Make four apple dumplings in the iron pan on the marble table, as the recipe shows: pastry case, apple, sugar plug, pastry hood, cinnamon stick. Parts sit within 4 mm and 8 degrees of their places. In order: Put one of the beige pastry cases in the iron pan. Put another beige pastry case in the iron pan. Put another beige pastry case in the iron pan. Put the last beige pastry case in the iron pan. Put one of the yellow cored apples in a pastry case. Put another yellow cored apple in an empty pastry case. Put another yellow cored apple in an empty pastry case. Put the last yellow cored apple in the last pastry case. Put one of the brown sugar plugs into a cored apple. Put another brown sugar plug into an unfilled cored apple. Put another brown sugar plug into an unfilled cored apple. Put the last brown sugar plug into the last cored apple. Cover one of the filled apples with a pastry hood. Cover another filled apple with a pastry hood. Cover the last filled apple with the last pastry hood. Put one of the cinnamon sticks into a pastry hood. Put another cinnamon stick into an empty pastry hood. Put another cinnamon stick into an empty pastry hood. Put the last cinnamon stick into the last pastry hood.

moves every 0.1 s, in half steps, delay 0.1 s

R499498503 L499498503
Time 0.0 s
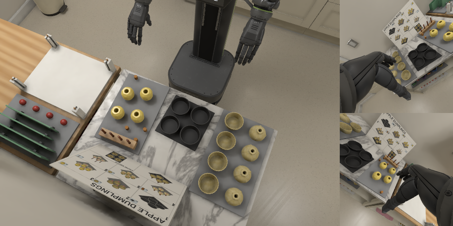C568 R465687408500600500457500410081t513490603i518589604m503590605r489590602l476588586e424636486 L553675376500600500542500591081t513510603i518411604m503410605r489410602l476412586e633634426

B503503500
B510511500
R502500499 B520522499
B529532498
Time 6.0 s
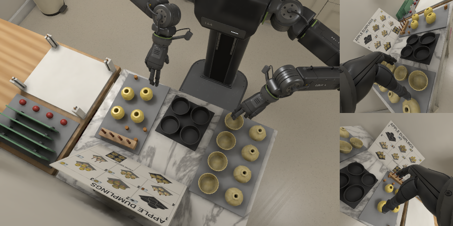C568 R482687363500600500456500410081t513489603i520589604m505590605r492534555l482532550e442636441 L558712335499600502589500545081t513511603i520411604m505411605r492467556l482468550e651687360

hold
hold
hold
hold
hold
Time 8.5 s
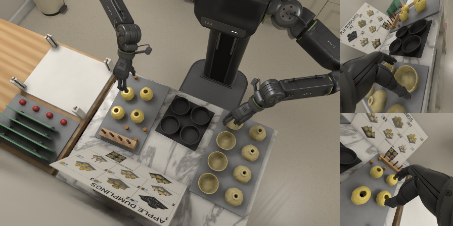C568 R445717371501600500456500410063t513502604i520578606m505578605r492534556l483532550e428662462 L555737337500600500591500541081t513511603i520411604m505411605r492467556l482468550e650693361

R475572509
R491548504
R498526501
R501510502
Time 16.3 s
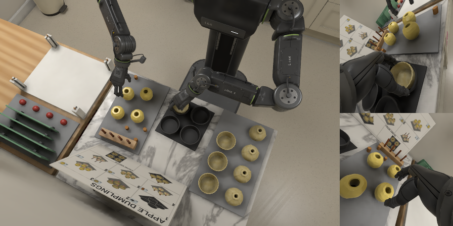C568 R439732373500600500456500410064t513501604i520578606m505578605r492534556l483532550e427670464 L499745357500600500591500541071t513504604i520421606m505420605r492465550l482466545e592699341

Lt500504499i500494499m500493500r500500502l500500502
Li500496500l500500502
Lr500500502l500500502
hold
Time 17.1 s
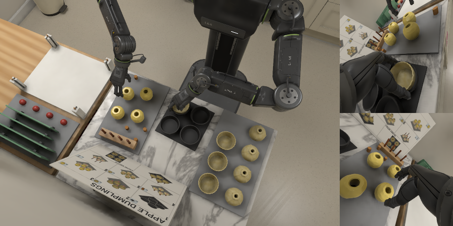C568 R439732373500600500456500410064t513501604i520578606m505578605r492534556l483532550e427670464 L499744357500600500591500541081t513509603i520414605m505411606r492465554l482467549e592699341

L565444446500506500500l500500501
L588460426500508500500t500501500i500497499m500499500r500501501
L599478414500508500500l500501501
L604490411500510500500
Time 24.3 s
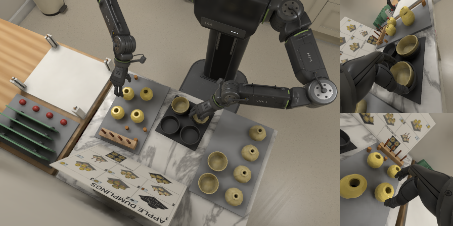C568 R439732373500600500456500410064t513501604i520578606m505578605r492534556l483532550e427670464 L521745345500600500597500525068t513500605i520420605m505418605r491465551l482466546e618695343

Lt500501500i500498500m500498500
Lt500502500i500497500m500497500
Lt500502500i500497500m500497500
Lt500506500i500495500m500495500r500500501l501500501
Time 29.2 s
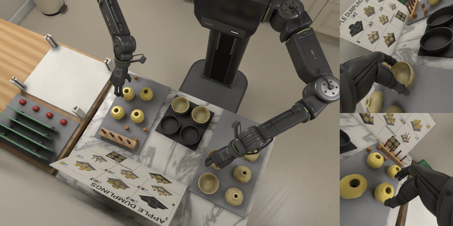C568 R439732372500600500456500410064t513501604i520578606m505578605r492534556l483532550e427670464 L533737296500600499591500541073t513503605i520418606m505419605r492466550l482467545e619689342

L426484584e463496491
L424492588i500501500m500505500r500499499l500499499e455496489
L424498588
L427500586
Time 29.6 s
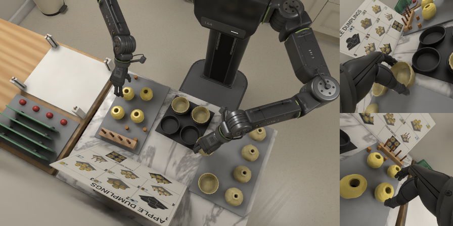C568 R439732372500600500456500410064t513501604i520578606m505578605r492534556l483532550e427670464 L521733309500600499591500541072t513503605i520418606m505420605r492465549l482466544e614687340

L439502571
L454504554501500502500
L475508531
L491508515i500501500
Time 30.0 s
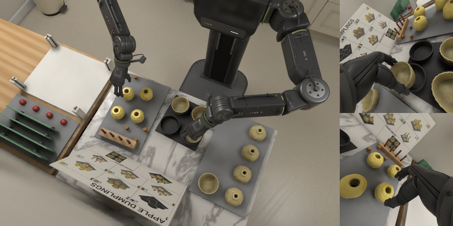C568 R439732373500600500456500410064t513501604i520578606m505578605r492534556l483532550e427670464 L510733321500600499591500541071t513503605i520418606m505420605r492465549l482466544e606688339

hold
L502502503
hold
L501500502
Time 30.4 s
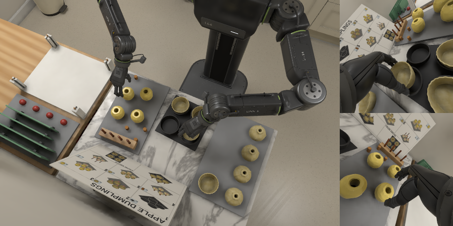C568 R439732373500600500456500410064t513501604i520578606m505578605r492534556l483532550e427670464 L508735323500600500591500541070t513503605i520419606m505421605r492465549l482466544e605688339

hold
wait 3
L504498499
hold
hold
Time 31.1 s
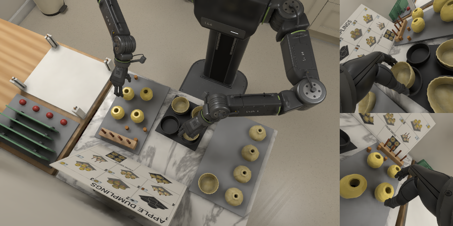C568 R439732373500600500456500410064t513501604i520578606m505578605r492534556l483532550e427670465 L508735323500600500591500541070t513502605i520419606m505421605r492465549l482466544e605689339

hold
hold
L503518501t499498500m500503500
L503538501i500499500
L503550501t499499500r500500501l500500501
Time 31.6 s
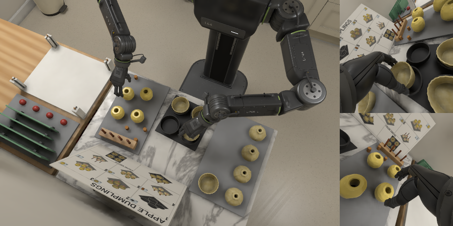C568 R439732373500600500456500410064t513501604i520578606m505578605r492534556l483532550e427670464 L509736323500600500591500541070t512502605i520419606m505421605r492465549l482466544e605689339

L503548501t500499500
L501534502m500502500
L501524502r500500501l501500501
L501512502
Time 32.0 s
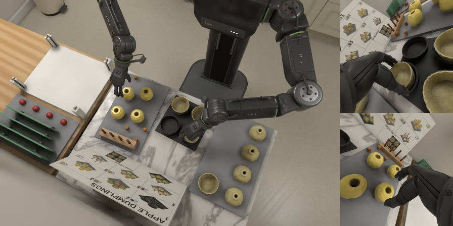C568 R439732373500600500456500410064t513501604i520578606m505578605r492534556l483532550e427670464 L509744323500600500591500541071t512503605i520418606m505421606r492465550l482466545e605693340

Ll500501501
L503502501r500500501
Lm500501500
Lt500499500l500499500
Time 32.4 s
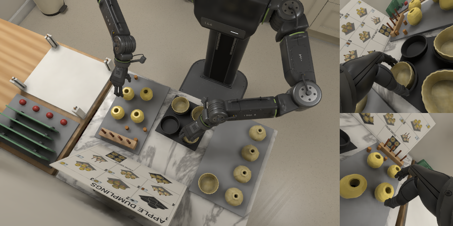C568 R439732373500600500456500410064t513501604i520578606m505578605r492534556l483532550e427670464 L509745323500600500591500541071t512503605i520418606m505421606r492465551l482467546e605694340

Lt500501500i500499500m500499500r500500499
Lt500502500i500498500
Lt500502500i500498500m500498500
Lt500502499i500498499m500497500
Lt500503499i500497499m500495500
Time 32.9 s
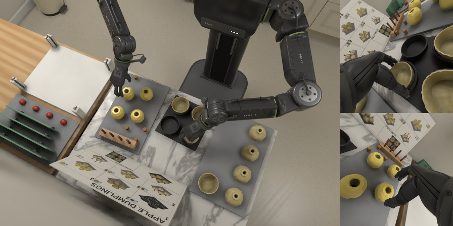C568 R439732373500600500456500410064t513501604i520578606m505578605r492534556l483532550e427670464 L509745323500600500591500541075t512506605i520416606m505420605r492465550l482466546e605694340

L501498502i500499499m500495500
hold
Lt500500501m500499500
Li500497499
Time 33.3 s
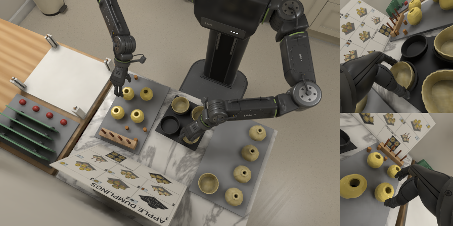C568 R439732373500600500456500410064t513501604i520578606m505578605r492534556l483532550e427670464 L509745323500600500591500541080t512508604i520417606m505415605r492465550l482466546e605694340

L503494501i500496499m500501500
L503474498i500495499e501482497
L507450488t500499501i500497499e504468495
L518438457t500501500m500496500r500500502l500500501
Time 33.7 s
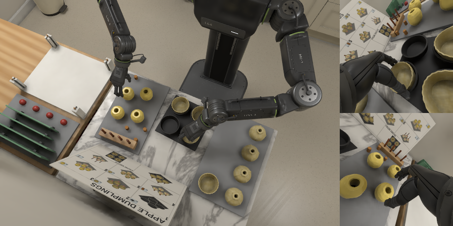C568 R439732373500600500456500410064t513501604i520578606m505578605r492534556l483532550e427670464 L509744323500600500591500541080t512508604i520415606m505415605r492465550l482466546e605693340

L528440422t500502500i500497499m500495500l501501502
L539458391t500503500r500500503l501501502
L542476375i500496499l500501502
L545490368l500501502
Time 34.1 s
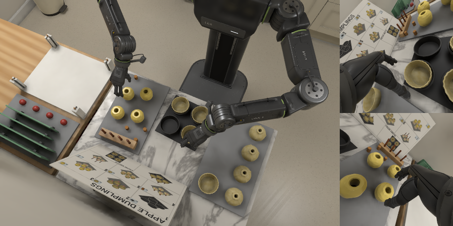C568 R439732373500600500456500410064t513501604i520578606m505578605r492534556l483532550e427670464 L512735312500600500591500541081t512509604i520413605m506411606r492465552l482466547e606688339

L545496368r500500502
L546498370l500500501
L544500373l500500501
L538506394r500501501
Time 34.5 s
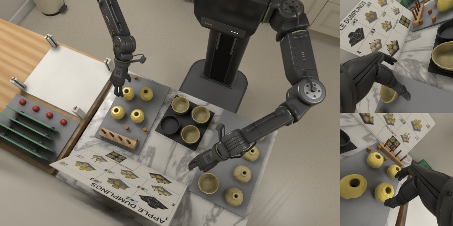C568 R439732372500600500456500410064t513501604i520578606m505578605r492534556l483532550e427670464 L520734289500600501591500541081t512510603i520411604m506411605r492465555l482467549e603688339

L528514422
L518516457
L508514483
hold
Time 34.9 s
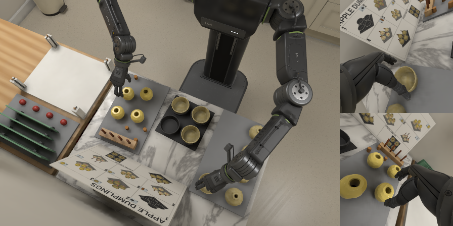C568 R439732372500600500456500410064t513501604i520578606m505578605r492534556l483532550e427670464 L525735273499600501591500541081t512510603i520411604m506411605r492466556l482467550e593689339

L501504502
hold
hold
L502500503
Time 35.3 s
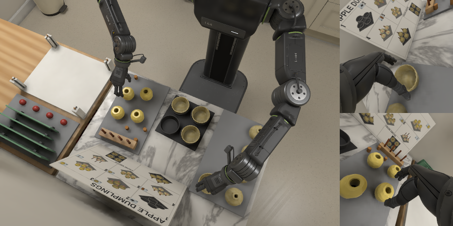C568 R439732373500600500456500410064t513501604i520578606m505578605r492534556l483532550e427670465 L525737273500600500591500541081t512510603i520411604m506411605r492466556l482467550e592689339

hold
hold
hold
L501512502
L498526501
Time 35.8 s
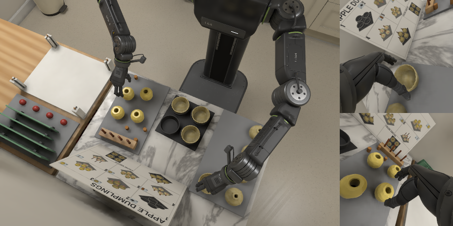C568 R439732373500600500456500410064t513501604i520578606m505578605r492534556l483532550e427670464 L525737273500600500591500541081t512510603i520411604m506411605r492466556l482467550e593690339

L498532501
L501528502
L502520503
L502514503
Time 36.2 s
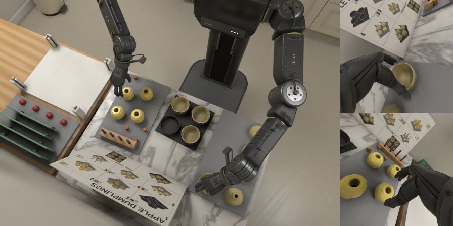C568 R439732372500600500456500410064t513501604i520578606m505578605r492534556l483532550e427670464 L525742272500600500591500541081t512510603i520411604m506411605r492466556l482467550e591692340

hold
L501504502t500496502i500505501m500502500
Lt500490502i500510501m500508500
L502502503t500488501i500513501m500511500
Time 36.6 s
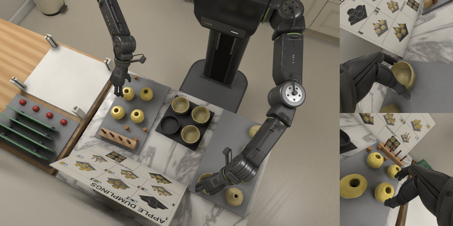C568 R439732373500600500456500410064t513501604i520578606m505578605r492534556l483532550e427670464 L525744272500600500591500541081t512508604i520415605m505412605r492466556l482467550e590693340

Lt500494501m500511500
Lt501502501i500501500m500499500
Lt501496502i500501501m500499500r500500499l500500499
Lt500493502i500502501m500501500r500500497l501500498
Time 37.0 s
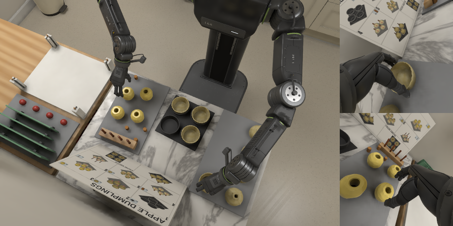C568 R439732373500600500456500410064t513501604i520578606m505578605r492534556l483532550e427670464 L525744273500600500591500541076t512507604i520420605m506419606r492466556l482467550e590693340

Lm500503500
L501496502i499505500m500504500l501500498
L501480502r500500498l500500498
L499460506t500494501r500500498l500500498
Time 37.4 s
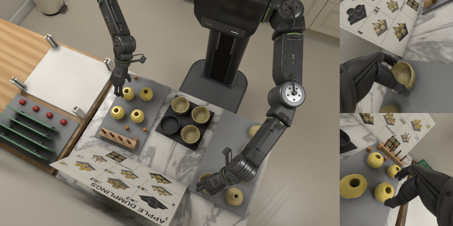C568 R439732373500600500456500410064t513501604i520578606m505578605r492534556l483532550e427670464 L525744272500600500591500541073t512505605i520420605m505419605r492466553l483467548e590693340

L486442530t500493501r500500498l500500498e525472491
L469438558m500503500r500500498e538468492
L452454588i500505500l500499498
L441472608
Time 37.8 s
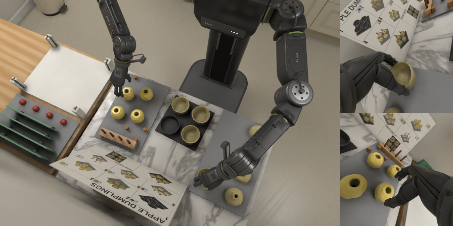C568 R439732373500600500456500410064t513501604i520578606m505578605r492534556l483532550e427670465 L521735278500600499591500541071t512504605i520421605m505420605r492466550l482467545e595689339

L433488617t500493501m500504500r499499499
L431496621
L431498621
L431498621e476492499
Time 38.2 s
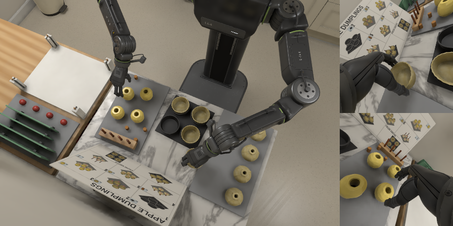C568 R439732373500600500456500410064t513501604i520578606m505578605r492534556l483532550e427670465 L510733297500600499591500541069t512503605i520422605m506421605r491466549l482466544e599687339

L429498622i500505501r500499499l500499500e464490500
L428498621
L432500619
L434500615
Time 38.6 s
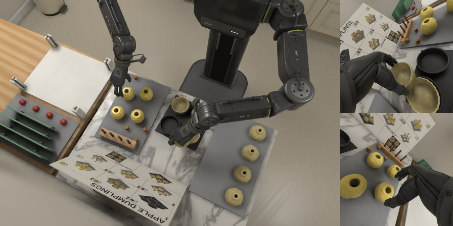C568 R439732373500600500456500410064t513501604i520578606m505578605r492534556l483532550e427670464 L497733318500600499591500541068t512503605i520423605m506422605r491465548l482465544e594686339

L445502598
L458504575
L477506546
L491508523
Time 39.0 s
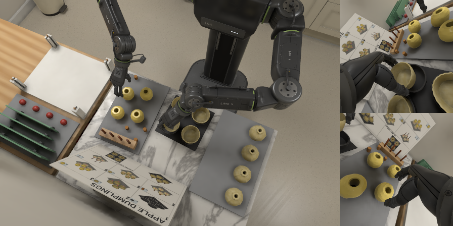C568 R439732373500600500456500410064t513501604i520578606m505578605r492534556l483532550e427670464 L488733333500600500591500541068t512503605i520423606m506422605r491465548l482465544e585686340

hold
hold
L502500499
hold
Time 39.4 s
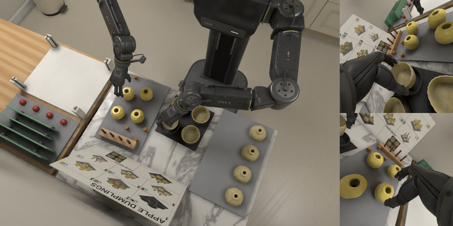C568 R439732373500600500456500410064t513501604i520578606m505578605r492534556l483532550e427670464 L487735335500600500591500541067t512502605i520423606m506422605r491465548l482465544e584687340

hold
hold
L500518500
L497536499t501496501i500503500e491514504
L497548499t501497500i500502500r500500501
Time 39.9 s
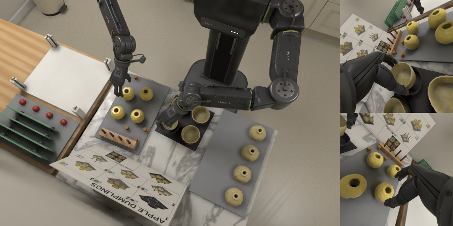C568 R439732373500600500456500410064t513501604i520578606m505578605r492534556l483532550e427670464 L487735335500600500591500541067t512502605i520423606m506422605r491465548l482465544e584688340

L500546500m499501500l500501501
L501536502t500497500
L504522502r500500501
L504512502i500503500m500501500l501500501
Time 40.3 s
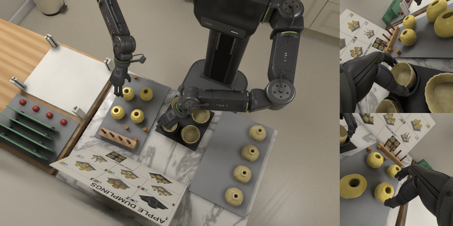C568 R439732373500600500456500410064t513501604i520578606m505578605r492534556l483532550e427670464 L486743335500600500591500541067t513502605i520423605m505423605r491465549l482466545e583691341

L503506501r500501501
hold
L503500501t500498500i500502500
Lt500499500i500501500r500499500
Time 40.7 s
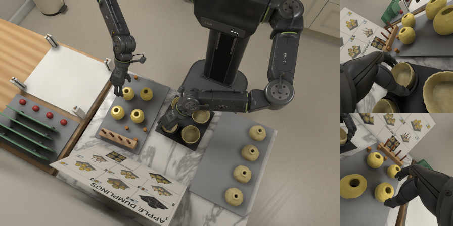C568 R439732373500600500456500410064t513501604i520578606m505578605r492534556l483532550e427670464 L486745335500600500591500541067t512503605i520424605m505423605r492465550l482466546e583692341

Lt500501500i500499500m500499500
Li500498500m500498500
Lt500502500i500498500m500497500
Lt500502500i500497500m500497500
Lt500505499i500493500m500493500r500501500
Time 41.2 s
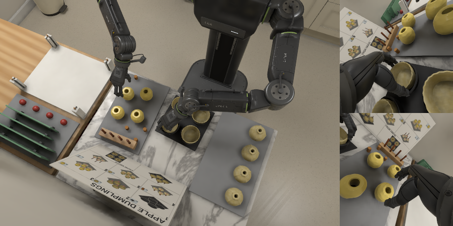C568 R439732373500600500456500410064t513501604i520578606m505578605r492534556l483532550e427670464 L486745335500600500591500541071t512505604i520422605m505421605r492465551l482466546e583692341

Lt500505499i500492500m500491500r500500502l500500501
Li500494499l500500502
Lt500501500r500500502l500500502
L503494501r500500502
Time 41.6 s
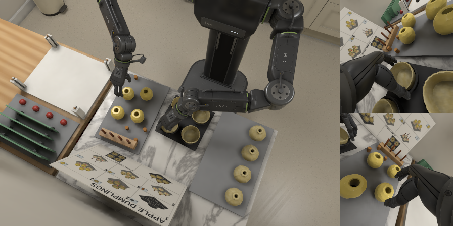C568 R439732373500600500456500410064t513501604i520578606m505578605r492534556l483532550e427670464 L486745335500600500591500541081t512510603i520413605m505412606r492465552l482466547e583692341

L504472499500498500500i500499500l500500501
L508450495500496500500l500500501
L527432473500492500500r500501501
L550430446500490500500t500498501i500505501m500502500r500501502l500501502
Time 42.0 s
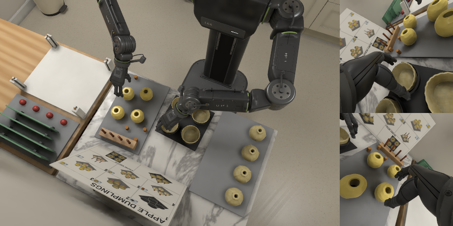C568 R439732373500600500456500410064t513501604i520578606m505578605r492534556l483532550e427670464 L487742334500600500591500542081t512510603i520411604m505411606r492465554l482466548e583691341

L572448420500488500500t500492501i500510501m500508500e559468488
L584470405500488500500t500488501i500512500m500511500e566478491
L589488399500488500500t500489501i500511500m500511500e571486495
L593494397500488500500i500511500m500511500
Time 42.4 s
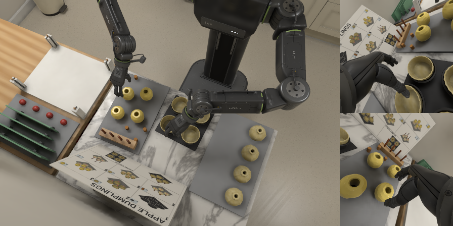C568 R439732373500600500456500410064t513501604i520578606m505578605r492534556l483532550e427670464 L496732323500600500588500548072t512504604i520422606m505418606r492466556l482467550e593685339

L593496397500488500500t500496499i500512500m500512500
L593498397500486500500t500497498i500510500m500512500
L592500395500486500500t500493499i500505500m500505500
L592500395500486500500t500491500i500502500m500505500
